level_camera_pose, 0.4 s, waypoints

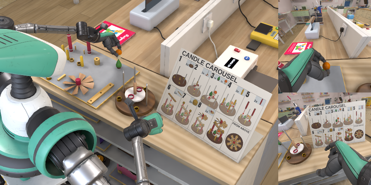R 19 1154 1093, -27 74 61, 91 -1 42, 51, tips 15 1 124, 15 92 126, 6 44 74, -10 40 66, -21 39 60. L -106 1157 1544, 51 84 -19, -33 -1 -94, 14, tips 15 -26 124, 15 -66 125, 7 -45 62, -10 -42 56, -22 -42 51. Base. Camera 1277, 0 68 74, 100 1 0
R505788523473574561591499542051t500500500i500500500m500500500r500500500l500500500 L474789636551584481467499406014t500500500i500500500m500500500r500500500l500500500 B500500500

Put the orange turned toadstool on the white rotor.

Rr500499500l501500500 L485789620535584458425499434000t501485496i502514496
